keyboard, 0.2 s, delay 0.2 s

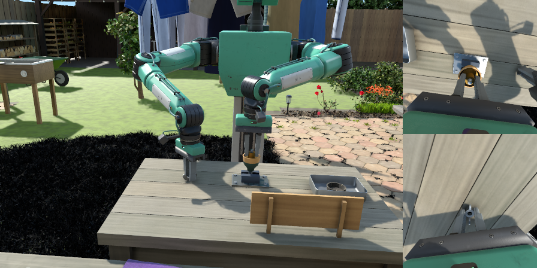R -32 492 1037, 1 100 0, -56 1 83, 20. L 167 399 1024, 0 100 1, -99 0 13, 21. Camera 508, 0 31 95, 100 -1 0

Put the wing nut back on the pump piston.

R> r2 x19 L> r1 z17
